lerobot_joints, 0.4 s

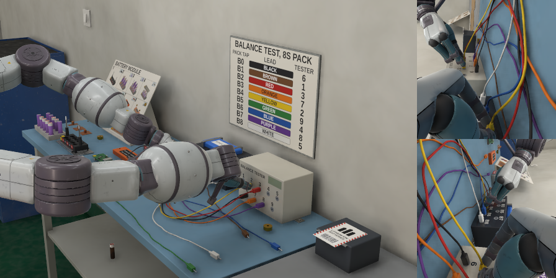R joints -52 116 79 74 151 -37 -131, 942 -463 83, 80 3 -60, 1 100 7, 0, tips 21 45 153, 24 71 155, 8 56 79. L joints 138 8 -122 78 24 -14 32, 947 -220 40, 78 -7 -62, 1 100 -9, 0, tips 21 -46 152, 24 -72 154, 9 -56 78. Torso joints 276. Base. Camera -25 -1702 763, 53 78 -32, 83 -56 0
{"right_j1.pos": -51.5, "right_j2.pos": 116.3, "right_j3.pos": 78.9, "right_j4.pos": 73.7, "right_j5.pos": 151.1, "right_j6.pos": -37.3, "right_j7.pos": -130.6, "right_grip.pos": 0, "right_thumb_x.pos": 20.9, "right_thumb_y.pos": 45.3, "right_thumb_z.pos": 153.1, "right_index_x.pos": 24.2, "right_index_y.pos": 71.0, "right_index_z.pos": 154.9, "right_middle_x.pos": 8.5, "right_middle_y.pos": 56.3, "right_middle_z.pos": 78.5, "left_j1.pos": 138.0, "left_j2.pos": 8.3, "left_j3.pos": -121.5, "left_j4.pos": 78.0, "left_j5.pos": 24.0, "left_j6.pos": -13.9, "left_j7.pos": 31.9, "left_grip.pos": 0, "left_thumb_x.pos": 21.3, "left_thumb_y.pos": -46.3, "left_thumb_z.pos": 152.4, "left_index_x.pos": 24.1, "left_index_y.pos": -72.2, "left_index_z.pos": 154.3, "left_middle_x.pos": 9.0, "left_middle_y.pos": -56.2, "left_middle_z.pos": 78.2, "t1.pos": 276.2, "forward.pos": 0.0, "left.pos": 0.0, "turn_left.pos": 0.0}

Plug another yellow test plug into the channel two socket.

{"right_j1.pos": -52.3, "right_j2.pos": 117.8, "right_j3.pos": 79.4, "right_j4.pos": 71.3, "right_j5.pos": 151.8, "right_j6.pos": -37.9, "right_j7.pos": -131.4, "right_grip.pos": 0, "right_thumb_x.pos": 24.0, "right_thumb_y.pos": 67.7, "right_thumb_z.pos": 145.2, "right_index_x.pos": 28.2, "right_index_y.pos": 48.2, "right_index_z.pos": 146.0, "right_middle_x.pos": 8.5, "right_middle_y.pos": 56.4, "right_middle_z.pos": 78.6, "left_j1.pos": 137.6, "left_j2.pos": 7.4, "left_j3.pos": -122.2, "left_j4.pos": 75.4, "left_j5.pos": 24.5, "left_j6.pos": -12.4, "left_j7.pos": 31.7, "left_grip.pos": 0, "left_thumb_x.pos": 23.3, "left_thumb_y.pos": -66.0, "left_thumb_z.pos": 145.3, "left_index_x.pos": 27.2, "left_index_y.pos": -52.7, "left_index_z.pos": 147.1, "left_middle_x.pos": 9.0, "left_middle_y.pos": -56.2, "left_middle_z.pos": 78.1, "t1.pos": 276.1, "forward.pos": 0.0, "left.pos": 0.0, "turn_left.pos": 0.0}
